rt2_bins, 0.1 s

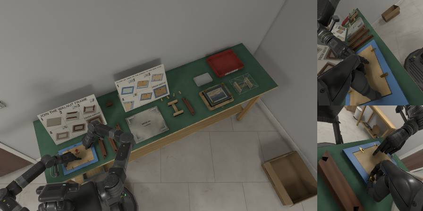R 441 -126 13, 0 0 -100, -39 92 0, 0, tips 16 35 106, 19 55 107, 7 46 63, -10 43 56, -22 42 51. L 369 33 25, 0 0 -100, -7 100 0, 69, tips 15 11 122, 15 -103 124, 6 -44 74, -10 -40 66, -21 -39 60. Base. Camera -244 -359 1709, 41 -21 -89, -43 -90 1

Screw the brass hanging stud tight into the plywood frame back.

0 128 127 128 129 128 101 255 128 128 128 128 128 128 128 128 128 128 128 128 128 128 128 128 128 128 128 128 128 111 128 128 128 128 128 128 128 128 128 128 128 128 128 128 128 128 128 128
